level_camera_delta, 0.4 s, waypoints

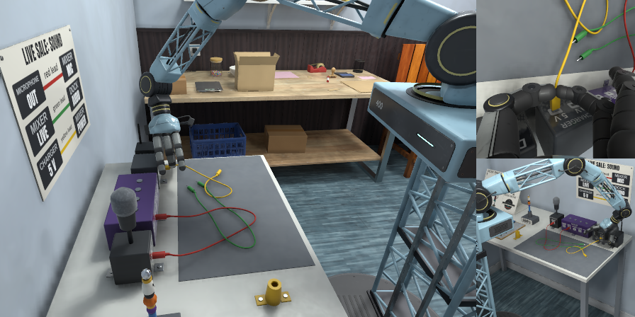R -202 532 913, 23 86 -45, 16 -49 -86, 0, tips 0 -11 159, 30 95 176, 0 9 161, -30 95 176. Base. Camera 572, 1 48 88, 100 -3 0

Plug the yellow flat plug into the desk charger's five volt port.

R499500497488508498500t500511493i500499500m500482489r500498501 B500500500
